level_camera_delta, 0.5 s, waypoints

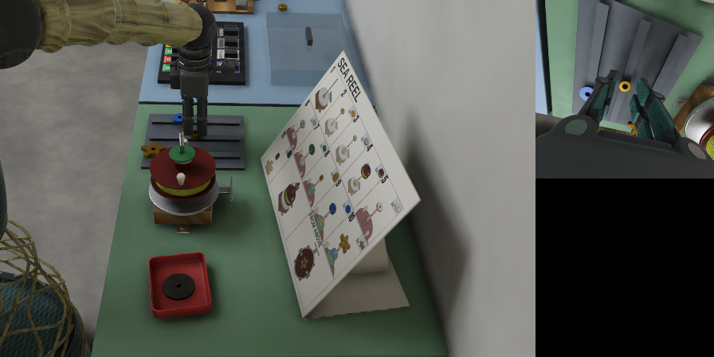R -112 825 1096, -1 100 0, 5 0 -100, 31. Camera 881, 4 67 74, 100 -6 0

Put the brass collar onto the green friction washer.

R499519499
